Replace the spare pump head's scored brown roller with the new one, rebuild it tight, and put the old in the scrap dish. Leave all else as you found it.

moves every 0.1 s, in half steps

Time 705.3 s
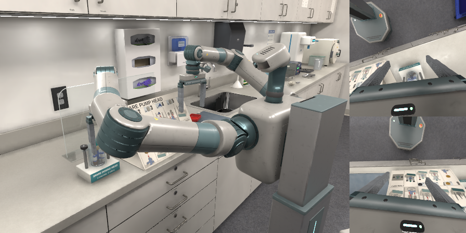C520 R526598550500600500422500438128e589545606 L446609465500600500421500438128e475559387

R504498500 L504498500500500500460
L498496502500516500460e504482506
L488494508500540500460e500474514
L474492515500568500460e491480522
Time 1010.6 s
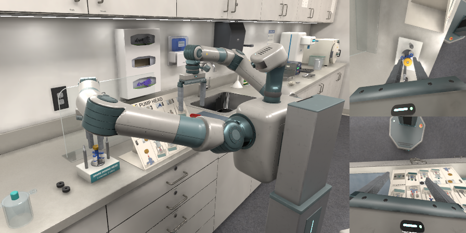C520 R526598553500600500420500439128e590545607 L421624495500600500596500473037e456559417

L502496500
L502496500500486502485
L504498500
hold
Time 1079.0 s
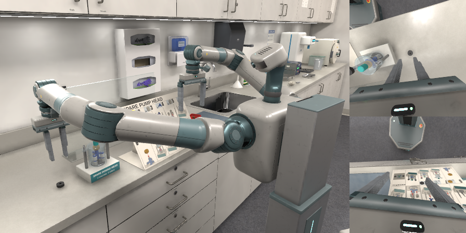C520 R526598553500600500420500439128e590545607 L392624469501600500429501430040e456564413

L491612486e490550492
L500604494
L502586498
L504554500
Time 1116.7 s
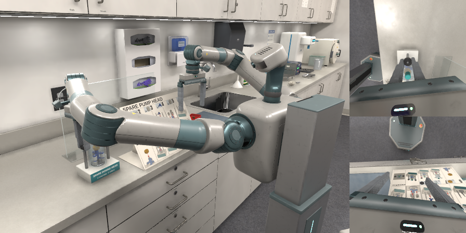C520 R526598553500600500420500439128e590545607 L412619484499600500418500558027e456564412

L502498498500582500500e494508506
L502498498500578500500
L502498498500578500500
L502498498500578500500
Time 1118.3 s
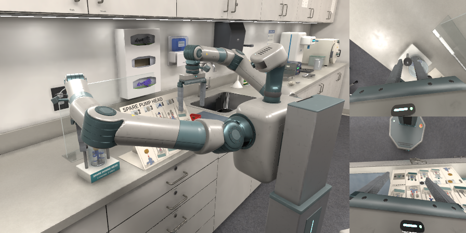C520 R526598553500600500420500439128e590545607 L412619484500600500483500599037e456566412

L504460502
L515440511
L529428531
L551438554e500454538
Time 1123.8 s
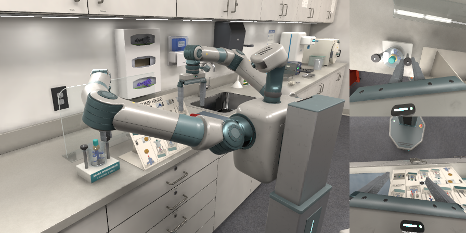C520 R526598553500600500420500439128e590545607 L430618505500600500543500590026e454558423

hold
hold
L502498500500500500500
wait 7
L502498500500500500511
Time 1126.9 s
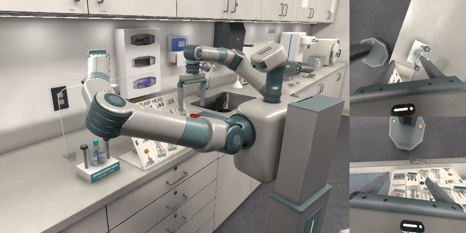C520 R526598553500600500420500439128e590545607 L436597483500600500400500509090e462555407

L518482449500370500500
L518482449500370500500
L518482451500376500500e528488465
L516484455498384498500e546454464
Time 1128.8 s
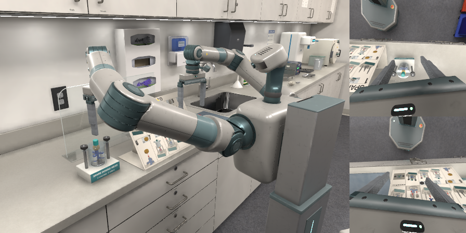C520 R526598553500600500420500439128e590546607 L440593471500600500448500415090e475546396

hold
hold
hold
hold
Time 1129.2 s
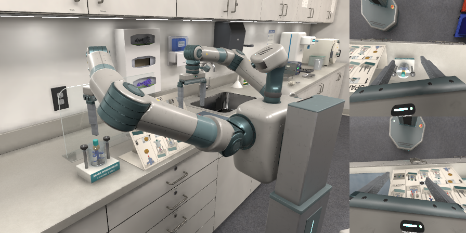C520 R526598553500600500420500439128e590546607 L440593471500600500448500415090e475546396

hold
hold
hold
hold
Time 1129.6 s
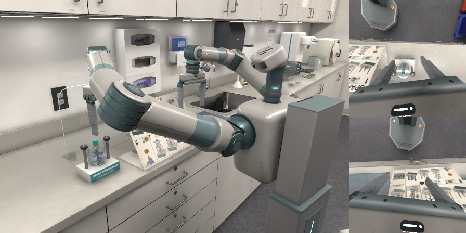C520 R526598553500600500420500439128e590546607 L440593471501600500448500415090e475546396

done
